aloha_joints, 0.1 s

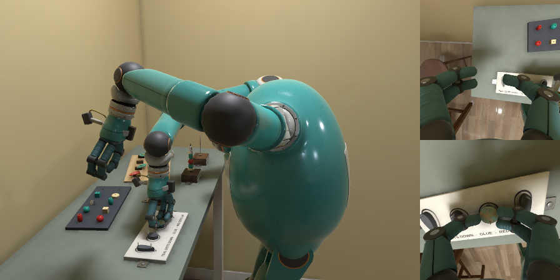R joints 97 -7 -76 69 -96 83 13, 311 234 23, 0 4 -100, -16 -99 -4, 24, tips 0 -23 130, 12 18 131, -12 17 130. L joints 79 104 -53 123 -85 88 -49, 388 399 233, 30 14 -94, 1 -99 -14, 40, tips 0 29 130, 12 -28 131, -12 -28 131. Torso joints 487. Base. Camera -1 1184 577, 16 -94 -30, -99 -17 -1
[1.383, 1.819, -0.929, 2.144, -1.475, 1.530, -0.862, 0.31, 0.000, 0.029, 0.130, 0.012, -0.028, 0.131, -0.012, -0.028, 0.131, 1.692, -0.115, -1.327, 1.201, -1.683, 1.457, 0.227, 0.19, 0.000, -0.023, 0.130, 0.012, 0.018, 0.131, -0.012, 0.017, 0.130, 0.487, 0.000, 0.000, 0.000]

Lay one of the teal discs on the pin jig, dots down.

[1.382, 1.820, -0.929, 2.144, -1.475, 1.530, -0.862, 0.32, 0.000, 0.029, 0.130, 0.012, -0.028, 0.131, -0.012, -0.028, 0.131, 1.692, -0.115, -1.326, 1.202, -1.683, 1.457, 0.227, 0.18, 0.000, -0.023, 0.130, 0.012, 0.018, 0.131, -0.012, 0.017, 0.131, 0.487, 0.000, 0.000, 0.000]
